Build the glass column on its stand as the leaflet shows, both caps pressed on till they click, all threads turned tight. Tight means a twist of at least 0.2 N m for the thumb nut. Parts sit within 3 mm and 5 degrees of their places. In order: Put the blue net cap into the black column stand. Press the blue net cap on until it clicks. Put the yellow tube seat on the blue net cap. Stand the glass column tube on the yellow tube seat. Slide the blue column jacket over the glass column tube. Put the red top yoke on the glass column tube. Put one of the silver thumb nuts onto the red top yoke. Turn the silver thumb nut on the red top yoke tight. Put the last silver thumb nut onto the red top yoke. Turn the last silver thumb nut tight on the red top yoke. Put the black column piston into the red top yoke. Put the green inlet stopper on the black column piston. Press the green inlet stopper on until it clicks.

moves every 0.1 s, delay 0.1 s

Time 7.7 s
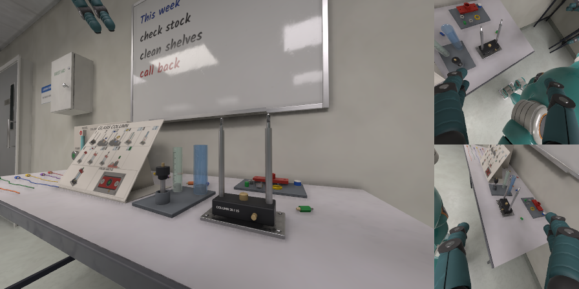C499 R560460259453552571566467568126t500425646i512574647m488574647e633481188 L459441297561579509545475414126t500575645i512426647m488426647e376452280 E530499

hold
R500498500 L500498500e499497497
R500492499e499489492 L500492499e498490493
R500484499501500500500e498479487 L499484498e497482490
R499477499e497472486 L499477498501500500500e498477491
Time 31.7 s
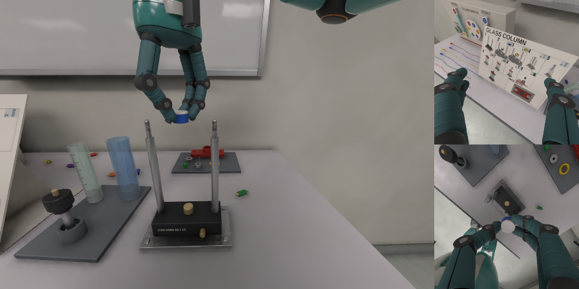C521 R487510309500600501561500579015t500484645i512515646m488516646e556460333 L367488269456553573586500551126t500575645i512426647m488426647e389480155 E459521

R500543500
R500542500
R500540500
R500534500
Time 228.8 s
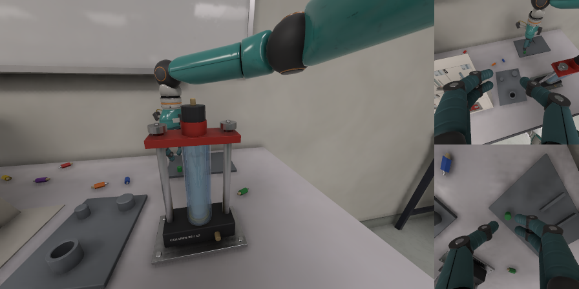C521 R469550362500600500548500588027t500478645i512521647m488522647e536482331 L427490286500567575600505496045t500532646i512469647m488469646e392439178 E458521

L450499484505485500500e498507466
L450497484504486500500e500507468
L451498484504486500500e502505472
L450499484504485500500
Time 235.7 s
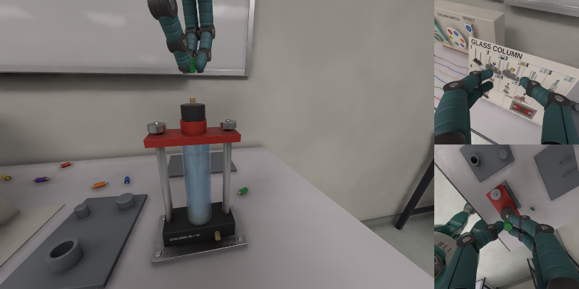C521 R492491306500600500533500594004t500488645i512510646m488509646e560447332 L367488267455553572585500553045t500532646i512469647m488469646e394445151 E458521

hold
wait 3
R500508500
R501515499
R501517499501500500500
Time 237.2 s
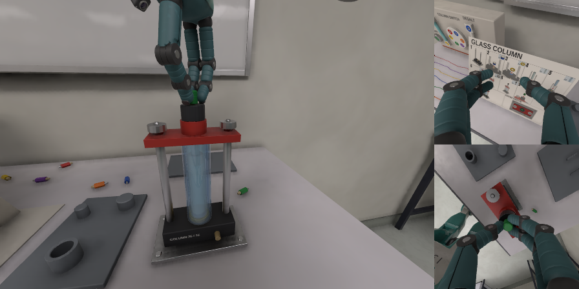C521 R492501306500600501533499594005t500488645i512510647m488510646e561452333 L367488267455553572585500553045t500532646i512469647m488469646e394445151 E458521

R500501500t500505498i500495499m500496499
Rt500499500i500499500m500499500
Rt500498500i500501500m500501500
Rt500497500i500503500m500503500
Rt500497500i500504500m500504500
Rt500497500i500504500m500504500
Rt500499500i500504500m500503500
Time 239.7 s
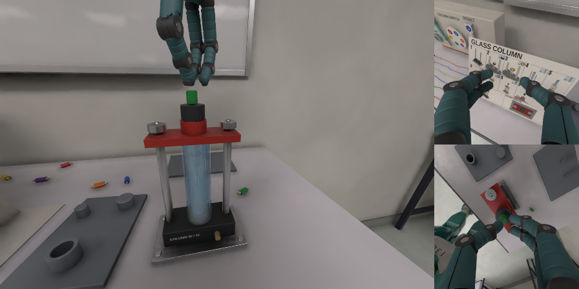C521 R493495308500600501533499594009t500486645i512512647m488512647e562450332 L367488267455553572585500553045t500532646i512469647m488469646e394445151 E458521

Rt500502500i500498500m500499500
Rt500505499i500496499m500496499
Rt500510496i500491497m500492497
Rt500501500i500499500m500499500
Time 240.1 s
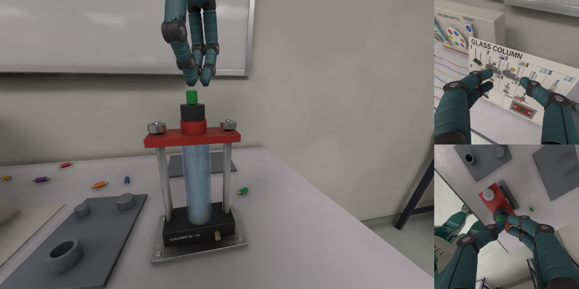C521 R494495309500600500533500594000t500491644i512508645m488508645e563450332 L367488267455553572585500553045t500532646i512469647m488469646e394445151 E458521

Rt500497502i500503501m500503501
Rm500505502
hold
hold
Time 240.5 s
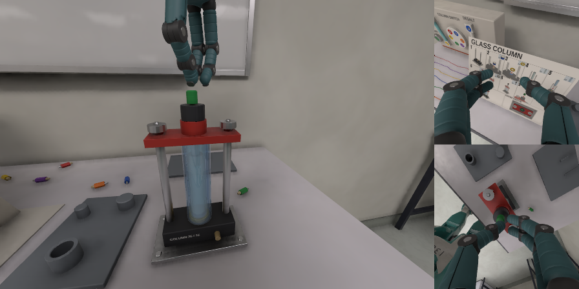C521 R494495309500600500533500594004t500489645i512510646m488510646e563450332 L367488267455553572585500553045t500532646i512469647m488469646e394445151 E458521

R499503500
R499506500
R500507499
R500507499
R501509500
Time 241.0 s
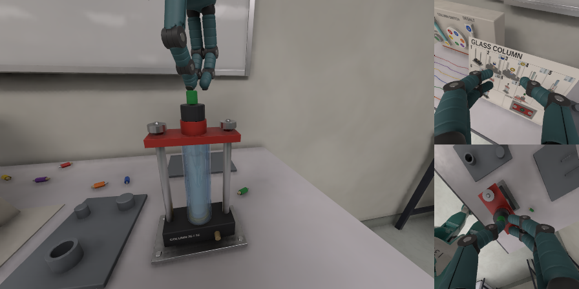C521 R493497309500600500533500594004t500490645i512510646m488510646e563451332 L367488267455553572585500553045t500532646i512469647m488469646e394445151 E458521

R501511501
R501513502t500496502
R501515502t500495503
Rt500494504
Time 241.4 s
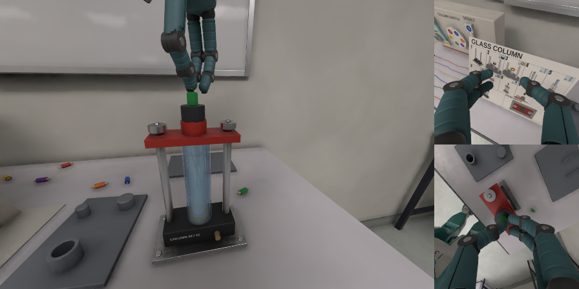C521 R493498308499600500533501594001t500493642i512510646m488510646e563451333 L367488267455553572585500553045t500532646i512469647m488469646e394445152 E458521

Rt500492505
R502514504501500499500t500491506
Rt500490506
Rt500488507
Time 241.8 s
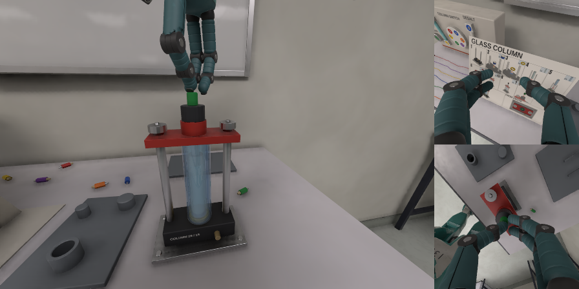C521 R493498308499600500532501595000t500493642i512510646m488510646e563451333 L367488267455554572585500553045t500532646i512469647m488469646e394445152 E458521

R501512504t500481507i500506500m500506500
R502505504t500470506i500514500m500514500e501499500
R501497503t500465505i500515500m500515500e500494499
R499487497t500464504
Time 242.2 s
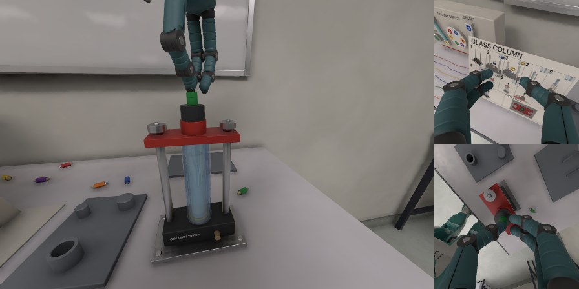C521 R493497309499600500533500594016t500485644i512518646m488518646e563450332 L367488267455554572585500553045t500532646i512469647m488469646e394445151 E458521

R498478492t500480501
R498476491t500505498
R498482493t500515498
R499491497
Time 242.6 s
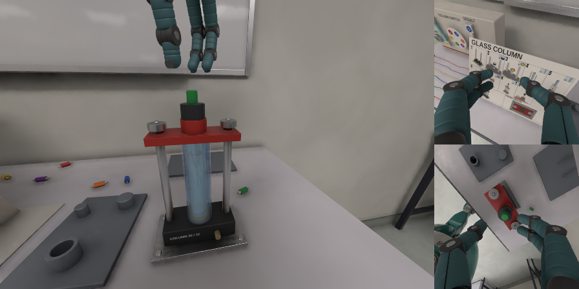C521 R493488306499600500533500595047t500462647i512526646m488526646e560446331 L367487267455553572585500553045t500532646i512469647m488469646e394445151 E458521

Rt500508499
hold
hold
R496500512503502505500
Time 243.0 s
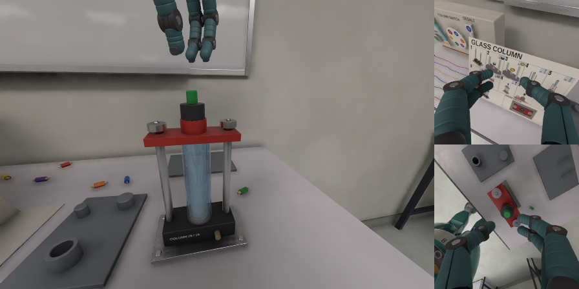C521 R493487306500600500533500595037t500472646i512526646m488526646e560445331 L367487267455553572585500553045t500532646i512469647m488469646e394445151 E458521

R492501526506504511500
R490501538508506517500
R488502546511507520500
R488502548512507521500
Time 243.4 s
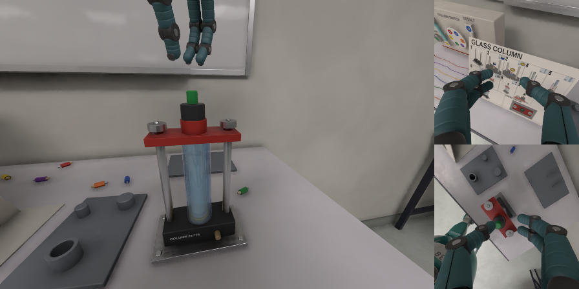C521 R489487315485599508538498593037t500472645i512526646m488526646e567447331 L367487267455553572585500553045t500532646i512469647m488469646e394445151 E458521

R488502544511506520500
R489501538509505518500
R491501533508505515500
R490502537509506517500e518503494
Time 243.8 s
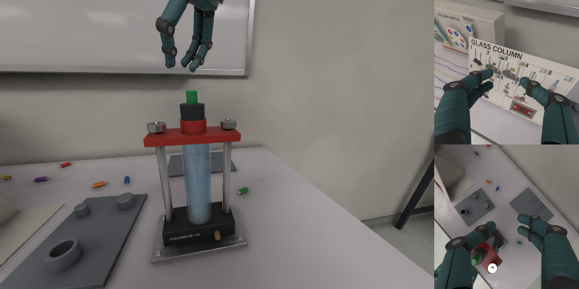C521 R483487336458587527548496588037t500473645i512526646m488526646e581451328 L367487267455553572585500553045t500532646i512469647m488469646e394445151 E458521

R487503544511507520500
R487503547512507521500
R487504544511507520500
R489502535509505517500
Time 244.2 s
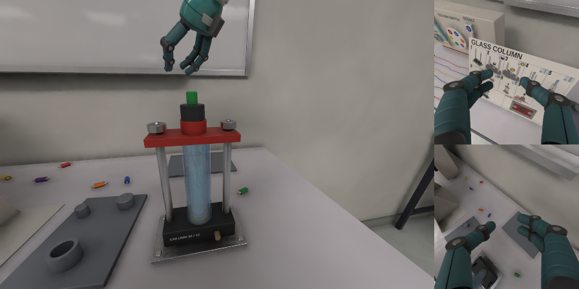C521 R478488353442569542557497582037t500473645i512526646m488526646e586453327 L367488267455553572585500553045t500532646i512469647m488469646e394445151 E458521

R492502524506504512500
R496501512503502506500
hold
hold
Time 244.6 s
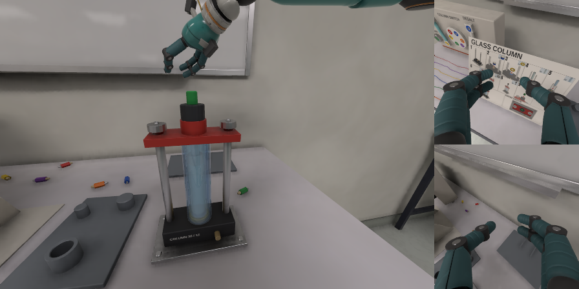C521 R474488364433554552561500579037t500473645i512526646m488526646e587457327 L367488267455553572585500553045t500532646i512469647m488469646e394445151 E458521

hold
hold
hold
hold
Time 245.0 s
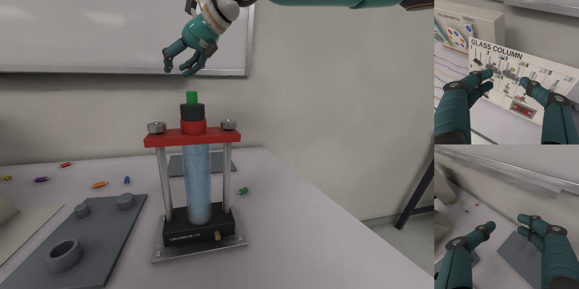C521 R475488364433554552562500579037t500473645i512526646m488526646e587457327 L367488267455553572585500553045t500532646i512469647m488469646e394445151 E458521

hold
hold
hold
hold
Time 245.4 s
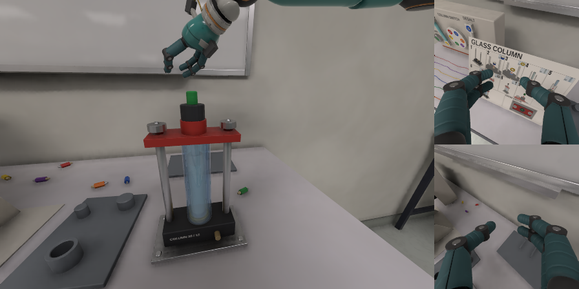C521 R475488364433554552562500579037t500473645i512526646m488526646e587457327 L367488267455553572585500553045t500532646i512469647m488469646e394445151 E458521

done
